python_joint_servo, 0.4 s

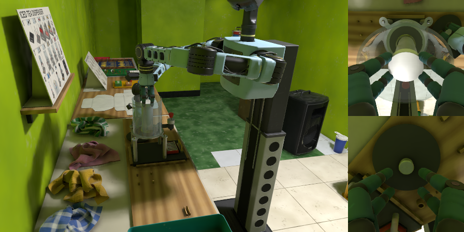R joints 78 36 -106 80 -97 65 -2, 512 -192 850, 0 0 -100, -65 -76 0, 40, tips 19 -28 132, 19 28 131, -19 28 131, -19 -28 131. L joints 100 8 -97 73 -79 87 -26, 501 -15 1073, 0 0 -100, -1 -100 0, 39, tips 21 27 129, 19 -29 131, -19 -29 131, -19 29 131. Torso joints 774. Base. Camera 640 1082 1484, -21 -89 -40, -97 23 2
right.servo_j([1.354, 0.623, -1.857, 1.396, -1.689, 1.131, -0.040])
right.gripper.move(0.040)
right.move_thumb(0.019, -0.028, 0.132)
right.move_index(0.019, 0.028, 0.131)
right.move_middle(-0.019, 0.028, 0.131)
right.move_ring(-0.019, -0.028, 0.131)
left.servo_j([1.739, 0.142, -1.696, 1.280, -1.382, 1.524, -0.458])
left.gripper.move(0.039)
left.move_thumb(0.021, 0.027, 0.129)
left.move_index(0.019, -0.029, 0.131)
left.move_middle(-0.019, -0.029, 0.131)
left.move_ring(-0.019, 0.029, 0.131)
torso.move(0.774)
base.move(0.000, 0.000, 0.000)

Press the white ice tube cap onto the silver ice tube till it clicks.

right.servo_j([1.306, 0.590, -1.865, 1.330, -1.702, 1.088, -0.059])
right.gripper.move(0.030)
right.move_thumb(0.019, -0.021, 0.132)
right.move_index(0.019, 0.021, 0.131)
right.move_middle(-0.019, 0.022, 0.131)
right.move_ring(-0.019, -0.022, 0.131)
left.servo_j([1.765, 0.140, -1.678, 1.272, -1.364, 1.555, -0.462])
left.gripper.move(0.056)
left.move_thumb(0.020, 0.036, 0.130)
left.move_index(0.019, -0.037, 0.131)
left.move_middle(-0.019, -0.036, 0.131)
left.move_ring(-0.019, 0.037, 0.131)
